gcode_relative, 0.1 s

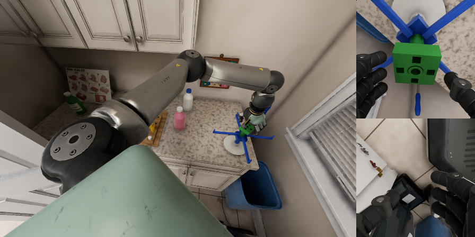R 60 -327 558, -1 0 -100, 0 100 0, 40, tips 0 -30 145, 23 28 146, 0 28 146, -23 28 146. L 679 67 1145, 30 -5 -95, 15 99 -1, 73, tips 0 46 145, 23 -44 147, 0 -45 147, -23 -45 147. Base. Head 45 48. Camera 111 54 1664, 47 47 -74, 70 -71 0

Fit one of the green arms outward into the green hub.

T1 G91 G1 X0.0 Y0.0 Z0.0 A0.0 B0.0 C0.0 S40.1
T2 G91 G1 X-8.0 Y9.2 Z9.7 A-0.2 B-0.2 C0.7 S56.6
T2 M100 (thumb) 0.0 -3.6 0.0
T2 M100 (index) 0.0 3.7 0.0
T2 M100 (middle) 0.0 3.5 0.0
T2 M100 (ring) 0.0 3.5 0.0
